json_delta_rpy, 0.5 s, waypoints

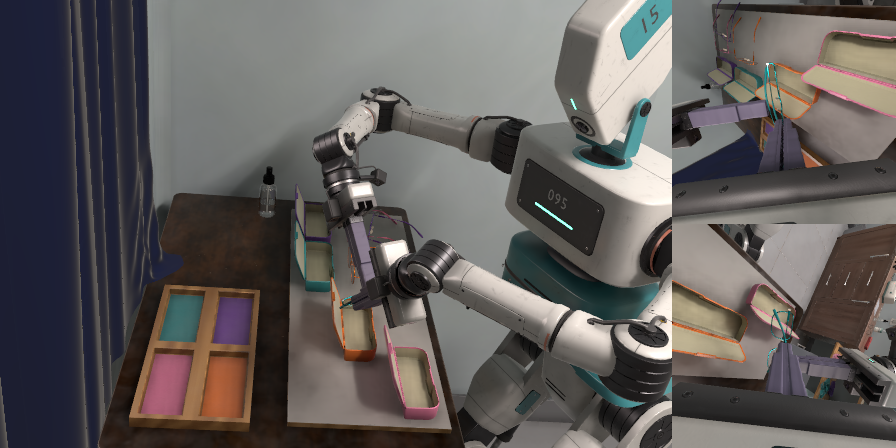R 442 -105 182, 0 72 -70, 1 70 72, 0. L 475 -70 170, 0 -71 -71, 0 71 -71, 2. Base. Camera 1081 894 940, -43 -76 -48, -89 44 10

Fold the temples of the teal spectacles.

{"right": {"position": {"x": -0.2, "y": 2.5, "z": -2.8}, "rotation": {"roll": 0.0, "pitch": 0.0, "yaw": 0.1}, "grip": 0.11}, "left": {"position": {"x": -0.2, "y": 0.0, "z": 0.3}, "rotation": {"roll": 0.3, "pitch": -0.3, "yaw": -0.1}, "grip": 0.00}, "base": {"forward": -0.3, "left": 0.1, "turn_left": 0.0}}
